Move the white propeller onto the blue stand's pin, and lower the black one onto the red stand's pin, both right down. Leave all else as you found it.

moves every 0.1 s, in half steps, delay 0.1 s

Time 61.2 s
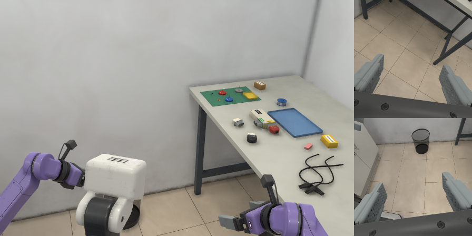C528 R540666435457557570586501551094e590662321 L437690496569558544563483424094e354711425

hold
R500496500 L500496500
R500486500e500486500 L500486500e500486500
R500472500e500472500 L500472500e500472500
R500456500e500456500 L500456500e500456500
R500442500e498448501 L500444500e499446503
R500438500e498446501 L500440500e501444504
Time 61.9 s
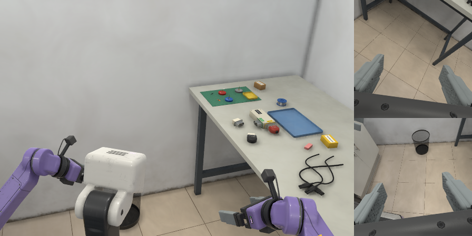C528 R540661435457557570586501551094e590658321 L437685496569558544563483424094e354708426

R500442500e498446501 L500442500e499446503
R499448498e500450500 L500446500e501448502
R500450500e500450500 L500448500e500448500
R500452500e500450500 L500450500e500450500
R500452500e500450500 L500450500e500452500
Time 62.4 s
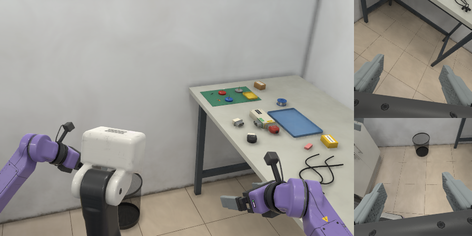C528 R540649435457557570586501551094e590646322 L437673496569558544563483424094e354696426

R500450500e500450500 L500450500e500450500
R500448500e500450500 L500450500e500450500
R500450500e500450500 L500450500e499450498
R500450500e500450500 L500450500e500452500
R500452500e500450500 L500450500e500452500
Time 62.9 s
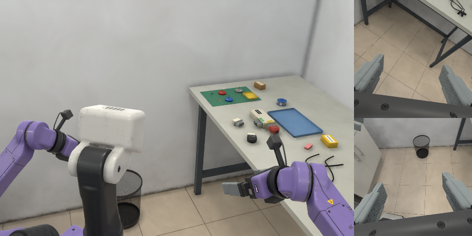C528 R540638435457557570586501551094e590636322 L437662496569558544563483424094e354685426

R500452500e502452499 L500452500e502452499
R499456498e501452497 L500456500e501452494
R499466498e502458496 L500466500e500460493
R502480499
hold
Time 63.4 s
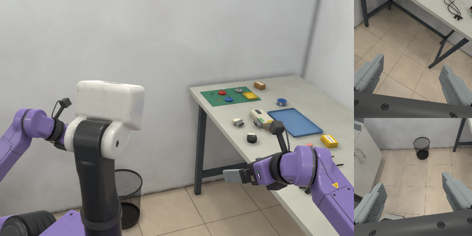C528 R540629435457557570586501551094e590625321 L437653496569558544563483424094e355675426

R501498502
hold
hold
hold
hold
B503500501
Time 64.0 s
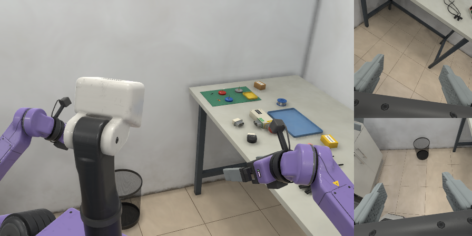C528 R540629435457557570586501551094e590624321 L437652496569558544563483424094e355674425

B507500504
B514500508
B520500511
L501500502 B527500514
B532501518
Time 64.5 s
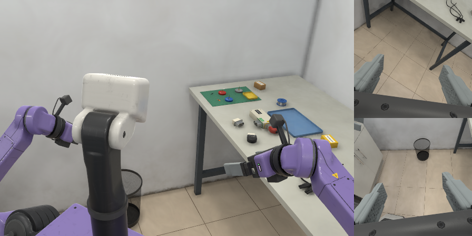C528 R541628441456557569585501553094e593624328 L437652500568558545564483426094e356674428

B538501522
B544501523
B549501524
B554501529
B559502532
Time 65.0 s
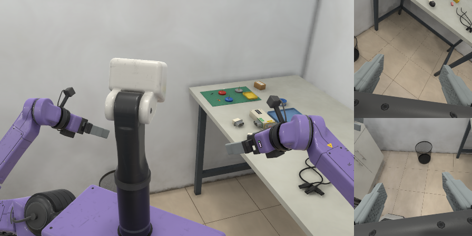C528 R544629466451557566580501560094e604624354 L435652516564558550570483431094e360674437

L498500501 B563502534
B567502535
B570502536
B574503539
B576503541
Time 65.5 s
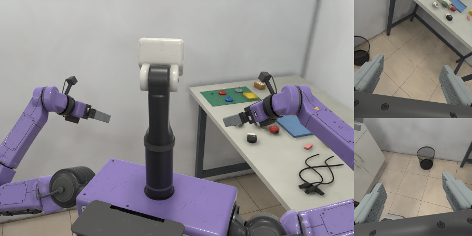C528 R545629504443557559572501569094e617624399 L431652541557558558578483440094e366674452

R497500502 L498502501 B578503541
B579503541
B581503543
B581503543
B581503543
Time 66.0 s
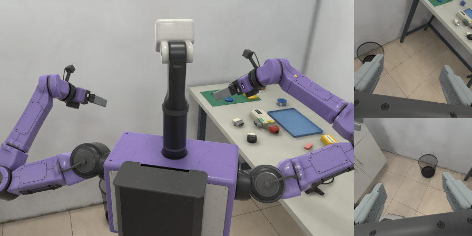C528 R540629549435557550562501579094e627624455 L422652569548558565586483452094e370674472

B581503543
B580503542
B579503542
B576503541
B574503539
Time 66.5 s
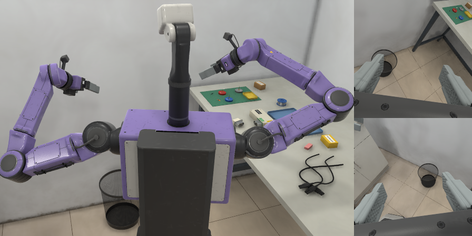C528 R528629594428557540549501587094e628624514 L408652596538558572592483465094e372674492

B571503537
B568503535
B565502533
B560502531
B556502529
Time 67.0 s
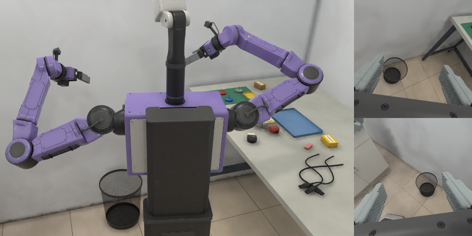C528 R513629631424557531538501593094e622624566 L394652618529558576596483477094e371674510

B550502527
B546502523
B540501519
L502498499 B535501516
R503498498 B528501514
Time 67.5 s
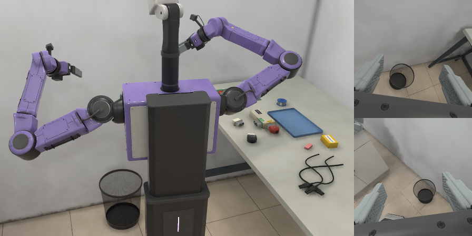C528 R500629655422557524530501595094e613624601 L382652632522558578597482485094e368674523

L502498499 B522501512
R502498496 B516501508
B510501505
hold
hold
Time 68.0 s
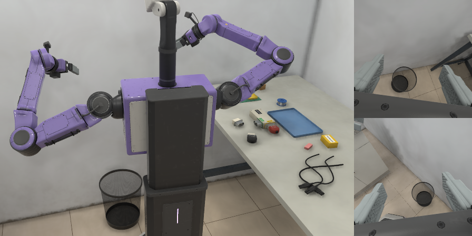C528 R495629664421557522527501596094e609624615 L378652637520558579598483488094e367674529

hold
hold
hold
hold
hold
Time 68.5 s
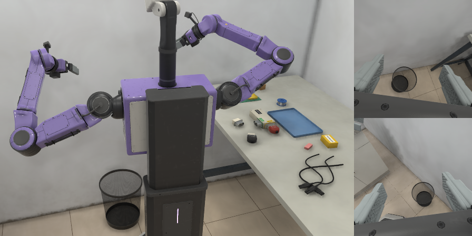C528 R495629664421557521527501596094e609624616 L378652637520558579598483488094e367674529

hold
R522516522498510497500 B500500500
R544536545494522494500
R569556572489534491500
R584564584488540489500
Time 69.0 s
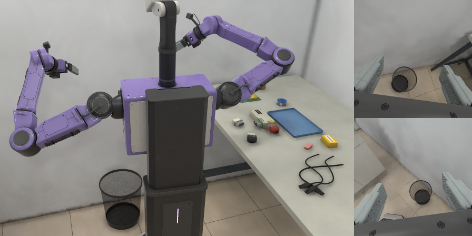C528 R499632668424559526533502594094e610625615 L377652637520558579598483489094e367674529

R588568590487544487500
R591570591487544487500
R591572591487546487500
R593574590487546487500
R593574590488546486500
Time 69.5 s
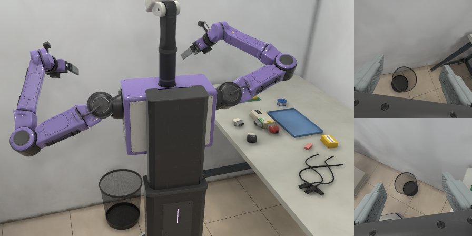C528 R517646687439568541561507579094e613631613 L378652637520558579598483489094e367674529

R593572590488546486500
R593574590488544486500
R592574588487544487500
R591576586490542488500
R588578583490540488500
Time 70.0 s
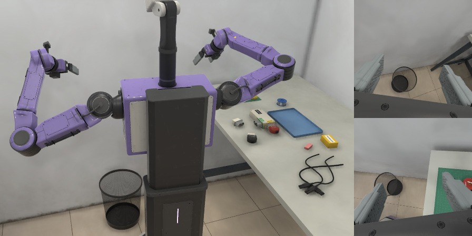C528 R537662706461577550583507555094e613632614 L378652637520558579598483489094e367674529

R587580581491536489500
R586582580492532491500
R583584579492530491500
R581584576493528490500
R572576570494526492500
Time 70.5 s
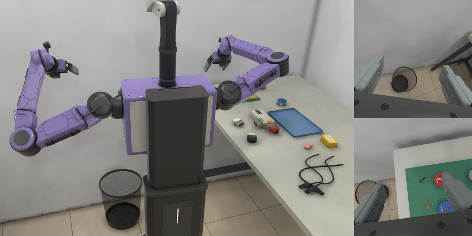C528 R555679723479583552595504532094e609631621 L378652637520558579598483489094e367674529

R564568561496524493500
R552556550497520495500
R543544539497516495500
R525526524
R513512513
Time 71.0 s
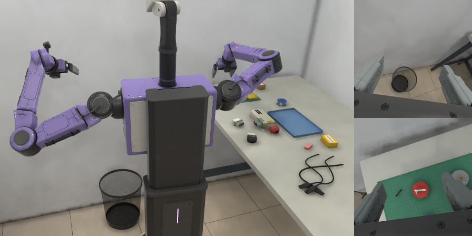C528 R567692734491586551598500517094e603632628 L378652637520558579598483489094e367674529

hold
R500500500
hold
hold
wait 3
R501518497500502500480
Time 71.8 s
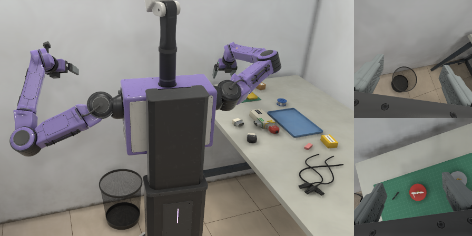C528 R568693735492586551599500517094e601632630 L378652637520558579598483489094e367674529

R503538493500502500460
R503560491500504500460
R503566491500504500480
R504564492500504500500
R503556493
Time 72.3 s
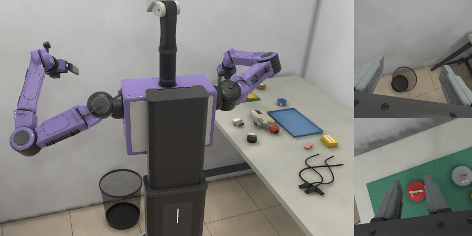C528 R568703734493586551599500514038e602634630 L378652637520558579598483489094e367674529

R502544496500502500500
R499532498
R500518500
R500508500
hold
